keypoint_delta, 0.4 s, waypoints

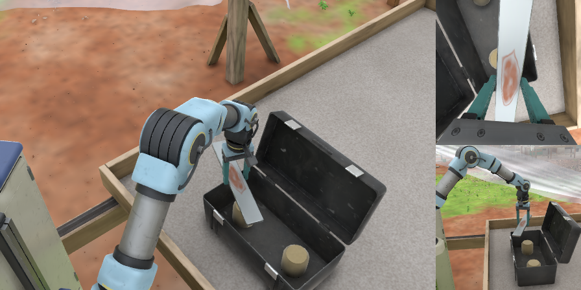R 68 1009 841, 0 100 -1, -95 -1 -30, 50. Camera 2027, 1 72 69, 100 -2 0

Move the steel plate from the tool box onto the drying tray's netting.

R395508592493500472508501530
